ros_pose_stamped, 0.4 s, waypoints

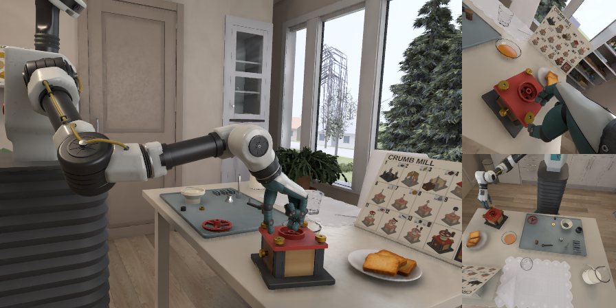R 498 -535 890, 0 0 -100, 100 6 0, 47, tips 15 16 124, 24 78 125, 6 78 125, -10 40 66, -21 39 60. Base. Camera 68 -1126 1143, 44 89 -12, 90 -44 3
pose: {position: {x: 0.4976, y: -0.5352, z: 0.8899}, orientation: {x: 0.687, y: 0.727, z: 0.000, w: 0.002}}
gripper: {position: 0.0470}
thumb: {thumb_x: 0.0152, thumb_y: 0.0159, thumb_z: 0.1241}
index: {index_x: 0.0236, index_y: 0.0777, index_z: 0.1253}
middle: {middle_x: 0.0061, middle_y: 0.0781, middle_z: 0.1251}
ring: {ring_x: -0.0096, ring_y: 0.0404, ring_z: 0.0656}
little: {little_x: -0.0215, little_y: 0.0389, little_z: 0.0598}
base: {forward: 0.0000, left: 0.0000, turn_left: 0.000}

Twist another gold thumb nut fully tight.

pose: {position: {x: 0.4909, y: -0.5339, z: 0.8892}, orientation: {x: 0.659, y: 0.752, z: 0.000, w: 0.001}}
gripper: {position: 0.0469}
thumb: {thumb_x: 0.0151, thumb_y: 0.0155, thumb_z: 0.1241}
index: {index_x: 0.0235, index_y: 0.0777, index_z: 0.1252}
middle: {middle_x: 0.0060, middle_y: 0.0782, middle_z: 0.1250}
ring: {ring_x: -0.0096, ring_y: 0.0405, ring_z: 0.0654}
little: {little_x: -0.0213, little_y: 0.0388, little_z: 0.0598}
base: {forward: 0.0001, left: 0.0001, turn_left: 0.000}
